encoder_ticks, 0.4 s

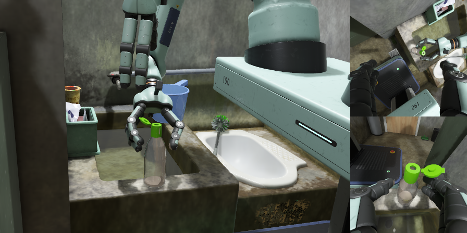R joints 80 57 18 110 -7 53 -85, 280 -368 121, 12 82 -57, 99 -9 8, 70, tips 0 -48 176, 15 44 178, -15 45 177. L joints -59 47 -11 108 5 40 94, 352 -230 374, -7 -25 -96, -41 -88 26, 152, tips 0 92 177, 15 -91 178, -15 -91 178. Torso joints 308. Camera 532 574 526, -29 -90 -32, -96 29 5
2962,2691,2247,3297,1968,2650,1083,70,0,-48,176,15,44,178,-15,45,177,1372,2578,1917,3274,2105,2502,3114,152,0,92,177,15,-91,178,-15,-91,178,308

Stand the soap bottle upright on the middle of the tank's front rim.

2964,2690,2246,3290,1964,2660,1079,70,0,-47,176,15,46,178,-15,45,178,1372,2579,1917,3274,2105,2502,3114,152,0,92,177,15,-91,178,-15,-91,178,308
